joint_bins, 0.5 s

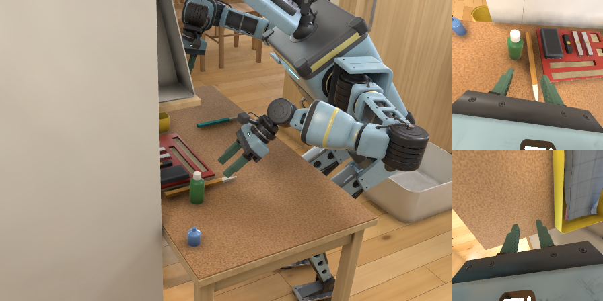R joints 137 42 -81 112 -88 99 -34, 517 -181 129, 21 -2 -98, 95 24 20, 35. L joints 128 89 -87 134 -119 61 50, 510 381 76, 69 -4 -72, -5 -100 1, 56. Torso joints 250. Base. Camera 845 1503 796, -25 -83 -50, -96 26 4

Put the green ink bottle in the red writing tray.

128 128 128 128 128 128 128 80 114 137 122 99 134 85 89 140 128 128 128 128
